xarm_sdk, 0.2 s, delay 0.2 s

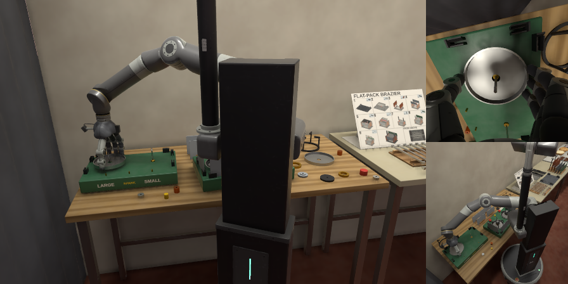R 117 722 97, 0 1 -100, 96 27 0, 134, tips 0 -81 176, 30 69 178, 0 76 178, -30 70 178. Base. Camera -921 -193 656, 87 35 -36, 36 -93 -3
arm.set_servo_cartesian([116.8, 721.8, 96.9, -180.0, -0.6, 105.8])
arm.set_gripper_position(747)
arm.move_thumb(0.0, -81.4, 175.7)
arm.move_index(30.3, 69.0, 178.0)
arm.move_middle(0.0, 75.7, 178.3)
arm.move_ring(-30.3, 69.7, 178.1)
base.move(0.0, 0.0, 0.0)

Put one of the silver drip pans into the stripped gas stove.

arm.set_servo_cartesian([116.5, 721.4, 87.3, -180.0, -0.7, 105.8])
arm.set_gripper_position(664)
arm.move_thumb(0.0, -63.9, 178.4)
arm.move_index(30.3, 57.8, 179.0)
arm.move_middle(0.0, 67.5, 179.5)
arm.move_ring(-30.3, 59.0, 179.2)
